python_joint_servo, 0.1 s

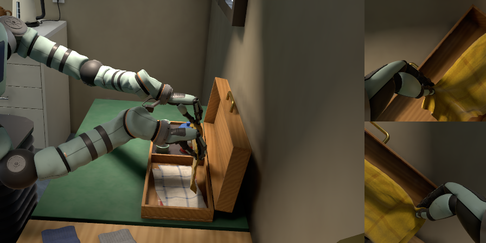R joints 53 32 -25 81 27 -56 60, 719 -177 970, 52 15 -84, 85 -4 52, 0, tips 13 30 106, 19 42 105, 2 41 106. L joints 72 17 -45 67 20 -71 79, 718 12 987, 52 1 -86, -86 4 -52, 0, tips 14 -33 106, 20 -42 105, 4 -40 106. Torso joints 238. Base. Camera 630 -1145 1483, 3 92 -40, 100 0 8
right.servo_j([0.924, 0.556, -0.445, 1.413, 0.473, -0.970, 1.052])
right.gripper.move(0.000)
right.move_thumb(0.013, 0.030, 0.106)
right.move_index(0.019, 0.042, 0.105)
right.move_middle(0.002, 0.041, 0.106)
left.servo_j([1.253, 0.295, -0.791, 1.176, 0.343, -1.240, 1.380])
left.gripper.move(0.000)
left.move_thumb(0.014, -0.033, 0.106)
left.move_index(0.020, -0.042, 0.105)
left.move_middle(0.004, -0.040, 0.106)
torso.move(0.238)
base.move(0.000, 0.000, 0.000)

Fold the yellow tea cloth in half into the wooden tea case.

right.servo_j([0.962, 0.553, -0.454, 1.318, 0.543, -0.938, 1.014])
right.move_thumb(0.014, 0.050, 0.099)
right.move_index(0.016, 0.030, 0.100)
right.move_middle(0.004, 0.034, 0.103)
left.servo_j([1.309, 0.256, -0.797, 1.045, 0.390, -1.203, 1.321])
left.move_thumb(0.014, -0.051, 0.099)
left.move_index(0.017, -0.031, 0.101)
left.move_middle(0.004, -0.033, 0.102)
